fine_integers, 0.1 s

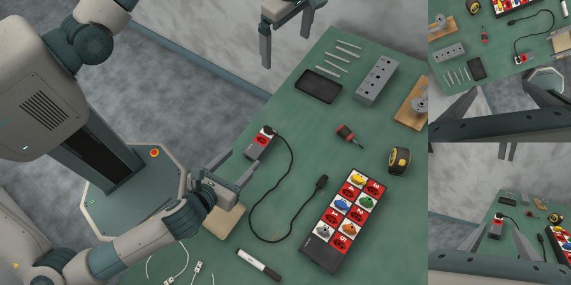R 511 366 115, -24 85 -47, 95 30 5, 74. L 415 620 275, 0 0 -100, 0 -100 0, 128. Camera 799 182 893, -43 18 -88, 63 76 -15
51082,36579,11522,-12578,-17644,-8181,7428,41505,61965,27548,31401,-6,-27,12800

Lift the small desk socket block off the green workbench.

49156,41153,8138,-13165,-16166,-8731,7428,41519,61973,27537,31411,-4,-9,12800
